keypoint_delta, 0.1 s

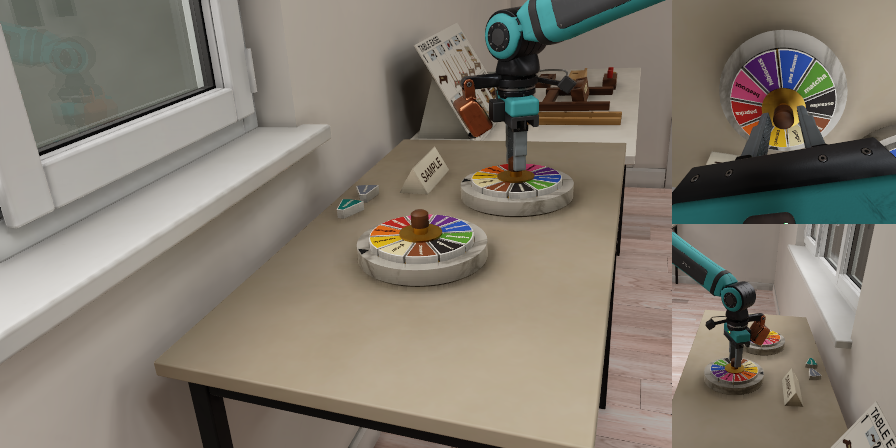R 290 375 1122, -1 100 0, 2 0 -100, 37. Camera 447, -4 38 92, 99 10 0

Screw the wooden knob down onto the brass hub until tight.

R500501500492499500510499501
